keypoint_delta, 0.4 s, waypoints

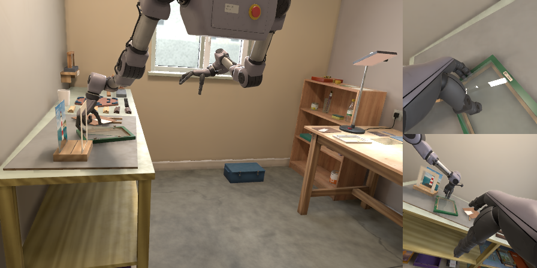R -40 234 1639, -40 89 -21, -90 -42 -7, 96, tips 15 -12 123, 26 105 124, 5 106 125, -16 106 122, -40 102 103. L -502 427 1406, 32 93 19, 79 -37 49, 68, tips 15 -6 124, 25 -91 125, 5 -88 125, -11 -40 66, -27 -38 59. Base. Camera 496, 2 29 96, 100 -8 0

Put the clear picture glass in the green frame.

R500500501t500500500i500500500r500500500 L518510512461531478461497477t500500500i500503500m500501500r500500500l500500500 B500500500
